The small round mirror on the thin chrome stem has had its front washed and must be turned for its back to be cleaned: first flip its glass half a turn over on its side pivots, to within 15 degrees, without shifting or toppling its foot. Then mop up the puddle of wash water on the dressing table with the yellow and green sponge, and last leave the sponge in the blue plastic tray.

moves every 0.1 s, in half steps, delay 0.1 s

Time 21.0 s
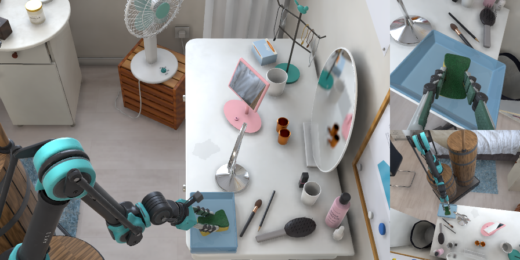C553 R515872434565574520529500404043

R499504501
hold
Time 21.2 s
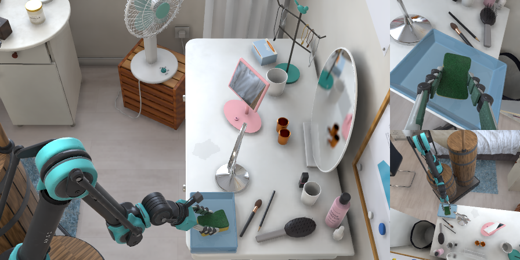C553 R515873434564574520529500404063

hold
hold
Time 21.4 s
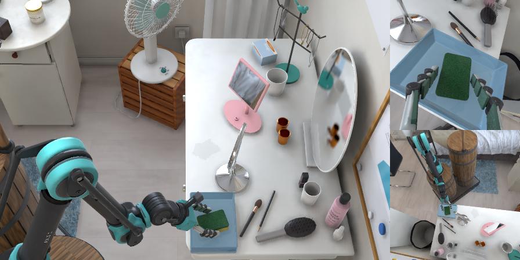C553 R515873434564574520529500404075

hold
hold
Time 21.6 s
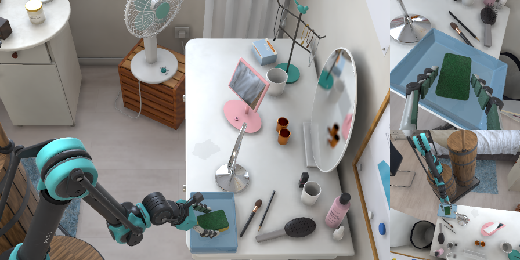C553 R515873434564574519529500404075

hold
R494482500
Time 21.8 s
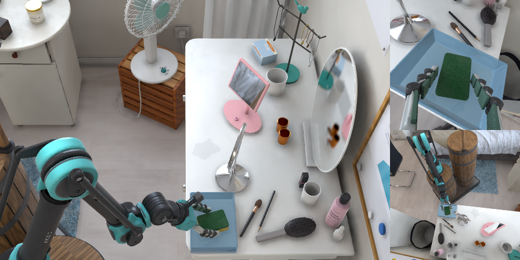C553 R515873434564574519529500404075

R491460498500500500540
R484436496
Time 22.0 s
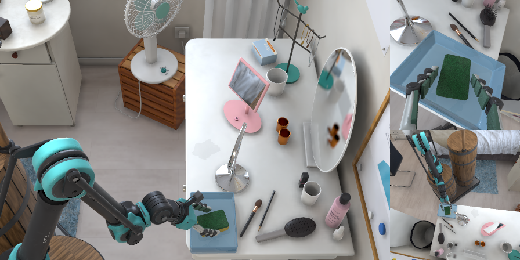C553 R515869434564574519529500404075

R480420495501500496500
R469412493502500491500
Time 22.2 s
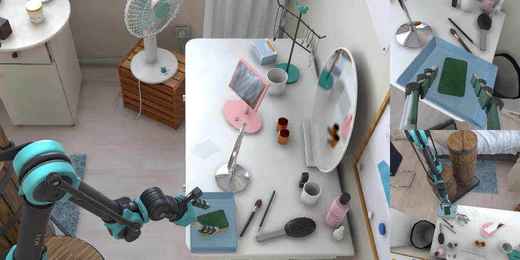C553 R513860433564574519529500404084

R459410489504500487500
R453416486505500486500
